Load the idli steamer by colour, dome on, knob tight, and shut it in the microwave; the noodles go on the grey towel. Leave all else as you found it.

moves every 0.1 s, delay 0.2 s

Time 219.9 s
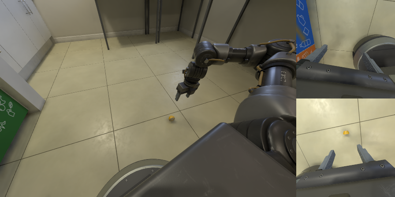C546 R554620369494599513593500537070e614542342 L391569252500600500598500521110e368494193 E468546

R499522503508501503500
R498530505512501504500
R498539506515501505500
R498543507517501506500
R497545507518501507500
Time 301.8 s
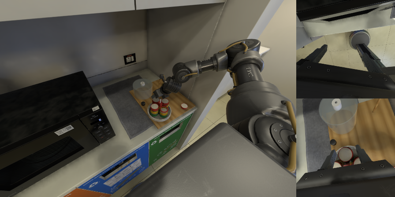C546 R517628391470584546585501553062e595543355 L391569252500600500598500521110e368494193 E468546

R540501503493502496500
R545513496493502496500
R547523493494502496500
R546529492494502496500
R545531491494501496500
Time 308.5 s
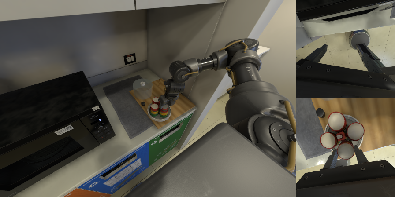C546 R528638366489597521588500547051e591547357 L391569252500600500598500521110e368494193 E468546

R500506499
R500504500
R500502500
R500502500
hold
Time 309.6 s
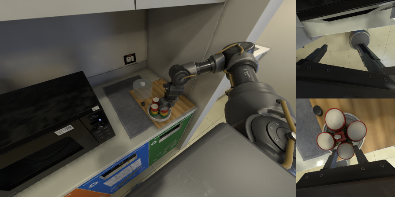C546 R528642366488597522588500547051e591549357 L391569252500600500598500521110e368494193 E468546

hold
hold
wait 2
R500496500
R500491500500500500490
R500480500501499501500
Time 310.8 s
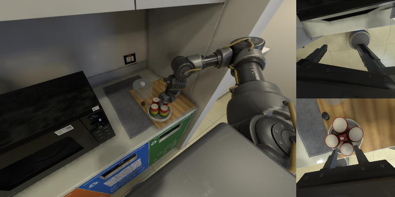C546 R526628369484596523585501553052e594543355 L391569252500600500598500521110e368494193 E468546

R474495543503490503500
R472498546503490503500
R471500547504490504500
R471500546504490504500
R471499547504490504500e474502509
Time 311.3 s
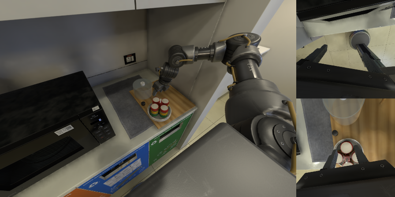C546 R512624392474594524573502569052e587542358 L391569252500600500598500521110e369494193 E468546

R470499547504489503500e470500509
R471500548504489503500
R471501546503490504500
R472503545503490504500
R474505541504490503500
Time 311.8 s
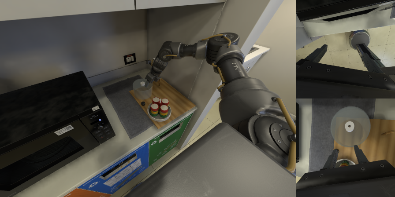C546 R497624416464590523558502581052e571543363 L391569252500600500598500521110e369494193 E468546

R480511533504491503500
R485515523503492503500
R492516513502495502500
R497513505502497501500
R500508501
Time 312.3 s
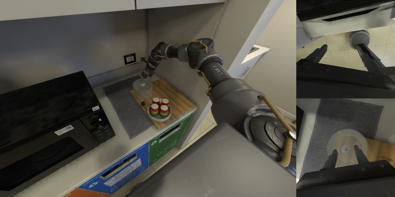C546 R489630429458588522547500588052e555550365 L391569252500600500598500521110e369494193 E468546

hold
hold
hold
hold
hold
hold
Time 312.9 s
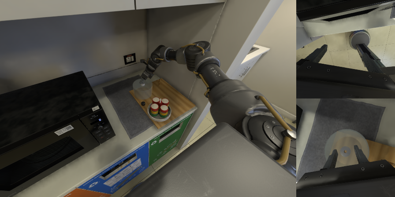C546 R489631429457588523546500589052e555551365 L391569252500600500598500521110e369494193 E468546

R500502500
R500506499
R500510498500499501500
R500512498
R501511498
R501508499
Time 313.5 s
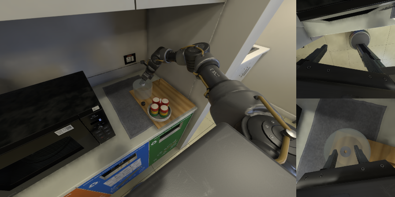C546 R489636428456587522546500589052e555554365 L391569252500600500598500521110e369494193 E468546

R500504499
hold
hold
R500500500500500500460
R501500500500500500460
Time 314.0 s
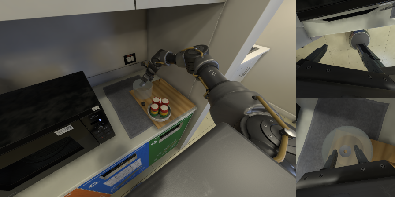C546 R489637428456587522546500589052e555555365 L391569252500600500598500521110e369494193 E468546

R501500500500500500460
R500500500500500500460
R500500500500500500466
hold
hold
hold
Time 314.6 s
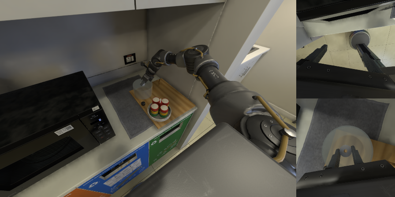C546 R489637428456587522546500589034e555555365 L391569252500600500598500521110e369494193 E468546

R500496500
R500490499
R501479498
R503470495
R506461490
R509455486
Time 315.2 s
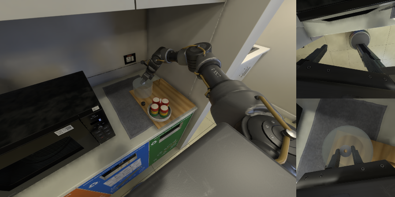C546 R490628426456587522546500589034e558550364 L391569252500600500598500521110e369494193 E468546

R511451482
R513451479e528467492
R515455475e528470491
R517462471
R521472466
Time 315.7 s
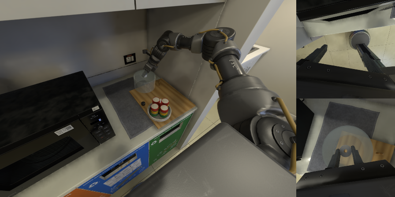C546 R496605416456587523546500589034e572536361 L391569252500600500598500521110e369494193 E468546

R525483461
R528493456
R529498453
R530501452
R528500453
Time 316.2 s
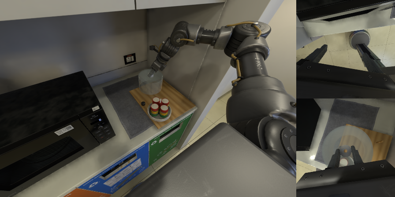C546 R509599395456587523546500589034e592533354 L391569252500600500598500521110e368494193 E468546

R526500456
R523501461e528503482
R517501472e518503487
R510501482e512503492
R505501492
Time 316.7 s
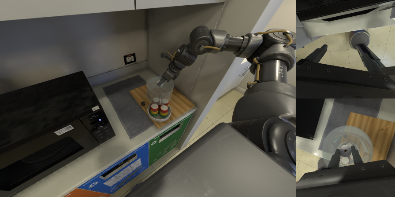C546 R520599378456587523546500589034e609536345 L391569252500600500598500521110e368494193 E468546

hold
R500500500
hold
hold
hold
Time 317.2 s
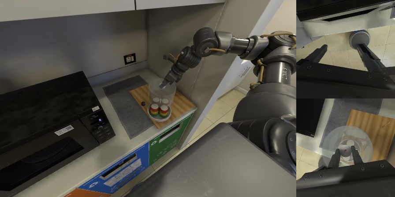C546 R521600375456587522546500589034e611537344 L391569252500600500598500521110e368494193 E468546

hold
hold
R500504499
R499509499
R499518498
R499526499
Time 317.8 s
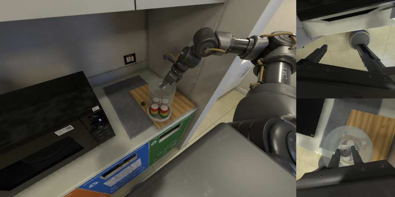C546 R521601375456587522546500589034e610538344 L391569252500600500598500521110e368494193 E468546

R501535499
R501539500
R501537499
R500530499
R500520499
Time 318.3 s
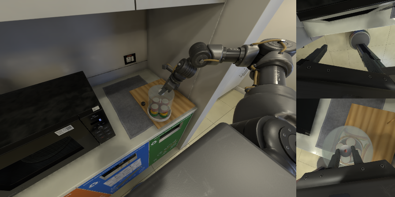C546 R521617375456587522546500589034e610545346 L391569252500600500598500521110e368494193 E468546

R500511500
hold
hold
hold
hold
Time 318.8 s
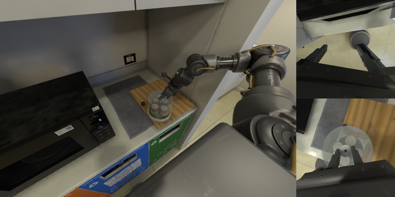C546 R521624375456587522546500589034e609547346 L391569252500600500598500521110e368494193 E468546

hold
R500500499
R501501499
R501502499
R501503500
R500504500
R500506500
R500509500e497501502
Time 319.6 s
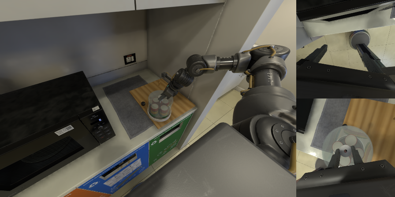C546 R521625375456587522546500589034e609548346 L391569252500600500598500521110e368494193 E468546

R500512500e497501502
R500513500
R500512499
R500508499
R500505500
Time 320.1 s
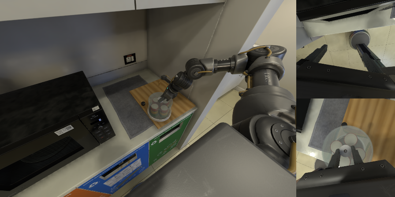C546 R521631375456587522545500589034e608549347 L391569252500600500598500521110e369494193 E468546

R500503500
hold
R500500500
hold
hold
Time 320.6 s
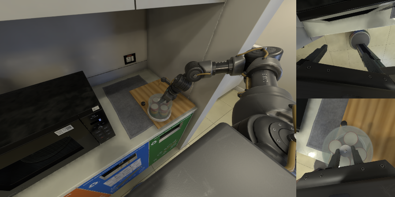C546 R521633375456587522546500589034e608550347 L391569252500600500598500521110e369494193 E468546

R500500499500500500518
hold
hold
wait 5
R500495500
R499489501500500499496
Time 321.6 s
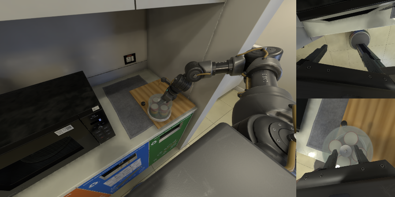C546 R521633375456587522546500589052e608550347 L391569252500600500598500521110e368494193 E468546

R495478503499499498500
R489471506498499496500
R480466511497498494500
R471468516497497491500
R463476521496496490500e442469524
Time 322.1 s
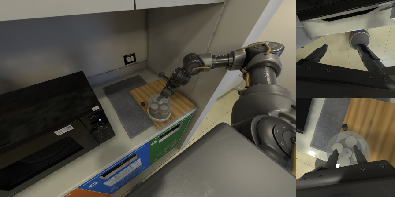C546 R515620378461590519544500590048e602543351 L391568252500600500598500521110e368494193 E468546

R458487524496496489500
R461503523496497489500
R466518519496497489500
R476534514496496490500
R484545510496496490500
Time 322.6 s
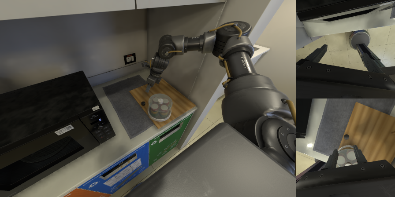C546 R499618388477597510538499592048e571534361 L391568252500600500598500521110e369494193 E468546

R491554507496496490500
R493556505497497490500
R493553504497497491500
R494547503497497492500
R496534502498497494500
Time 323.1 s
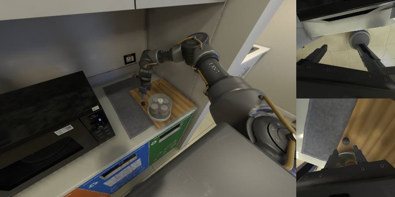C546 R492647392495600501531500595048e545547364 L391568252500600500598500521110e369494193 E468546

R498522501499498496500
R500510501
hold
hold
hold
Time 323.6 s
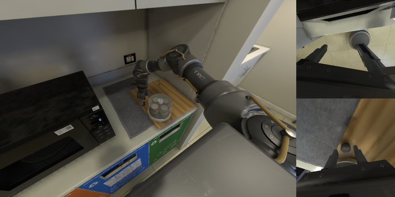C546 R491655392500600500529500596048e536554363 L391568252500600500598500521110e369494193 E468546

hold
hold
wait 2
R500503500
R500506500
R500511500500500499500
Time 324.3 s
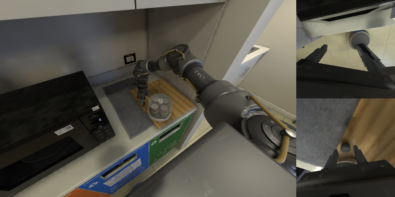C546 R491655392500600500529500596048e536555363 L391568252500600500598500521110e369494193 E468546

R500513500
R500512499
R501509500
hold
hold
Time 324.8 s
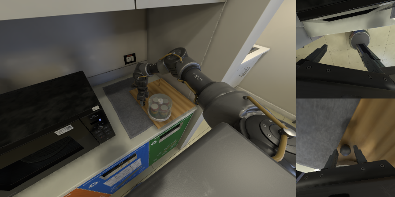C546 R491660392501600500529500596048e534558363 L391568252500600500598500521110e369494193 E468546

hold
R500500500500501500460
R500500500500501500460
R500500499500500500460
R500500499500500500460
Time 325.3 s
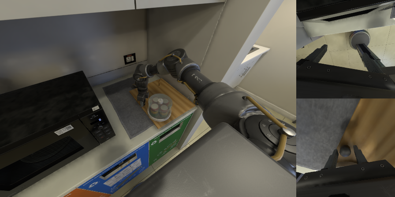C546 R491661393501600500530500595041e534559363 L391568252500600500598500521110e369494193 E468546

R500500500
hold
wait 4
R500495500
R500490500
R500479500500498500500
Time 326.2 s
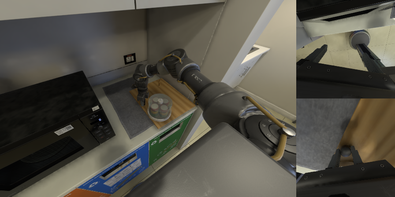C546 R491660392501600500530500595033e534558363 L391568252500600500598500521110e369494193 E468546

R500470500500495500500
R500461500500491500500e507469502
R501457499500487500500e507463500
R500454499500483500500e505462498
R501454500500481500500e505465497
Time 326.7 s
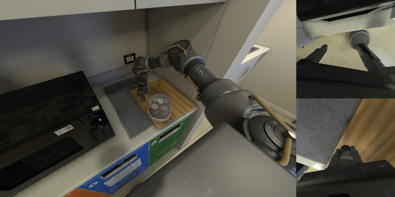C546 R491645392500600500519500598033e537546363 L391568252500600500598500521110e369494193 E468546

R503458498500481500500e508470497
R508464496499481500500
R513475492499480500500
R519482489500480500500e524489500
R523488487500481500500e529494501
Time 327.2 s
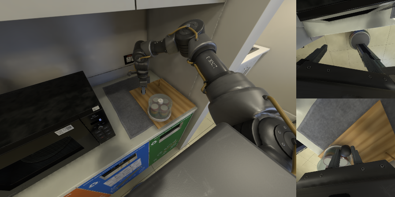C546 R494626391500600500484500599033e543531362 L391569252500600500598500521110e369494193 E468546

R526492486500481500500
R528495485500480500500
R529498484500480499500
R530499482499481499500
R530501482499481500500
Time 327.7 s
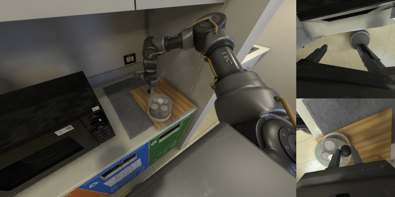C546 R508622383500600501448499586033e559528361 L391569252500600500598500521110e368494193 E468546

R530502483500482500500
R526501485500484500500
R519501489500488500500
R512500493499493500500
hold
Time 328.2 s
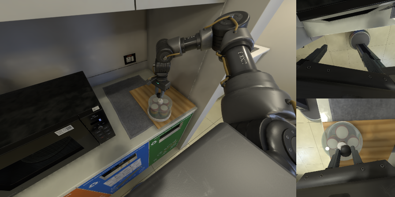C546 R521622375500600501427499568033e573527359 L391569252500600500598500521110e368494193 E468546

R501500499500499499500
hold
hold
hold
hold
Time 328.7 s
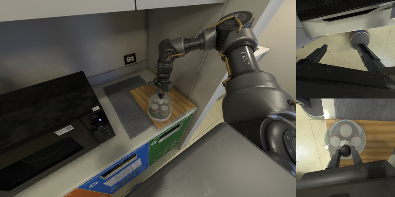C546 R522622375500600500426500567033e575527359 L391569252500600500598500521110e368494193 E468546

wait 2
R499502499
R499504498
R500506498e502509502
R500506499e503511502
R501505500
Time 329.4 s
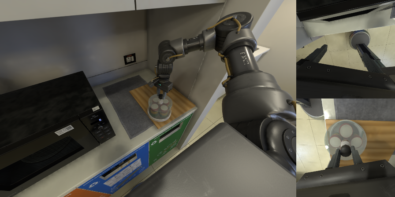C546 R522624374500600501426500567033e575529359 L391569252500600500598500521110e369494193 E468546

R500505501
R500504500
R500504500
R500503499
hold
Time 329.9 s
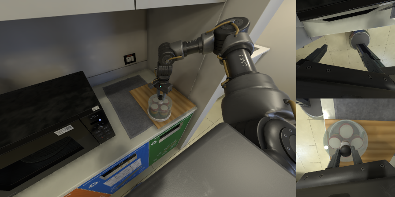C546 R522626374500600501426500567033e575531360 L391569252500600500598500521110e369494193 E468546

hold
R500500500500508500500
R500500500500519500500
R500500499500534501500
R500500499500546500500
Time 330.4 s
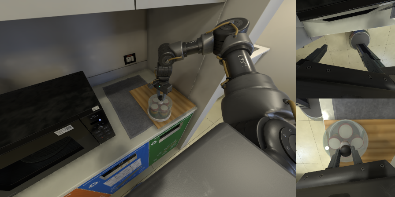C546 R522626374501600500434500576033e575532360 L391569252500600500598500521110e369494193 E468546

R500500500500552500500
R500500500500554500500e502502500
R500500500500555500500
R500500500500556500500
R500500500500555500500
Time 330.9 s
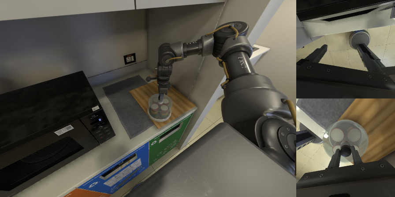C546 R522626374500600500527500596033e576534360 L391568252500600500598500521110e369494193 E468546

R500500500500555500500
R500500499500555500500e499504501
R500500499500556499500e499496500
R500500499500556499500e496494500
R500500499500556499500
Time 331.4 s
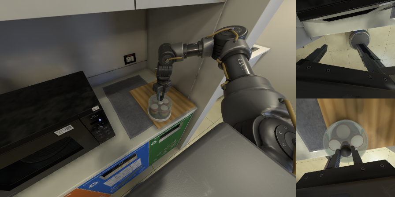C546 R522627374500600500591500541033e577536360 L391569252500600500598500520110e368494193 E468546

R500500499500556499500
R500500500500555499500e500504501
R500500500500555499500e500498500
R500500500500556499500e496494500
R500500500500556499500
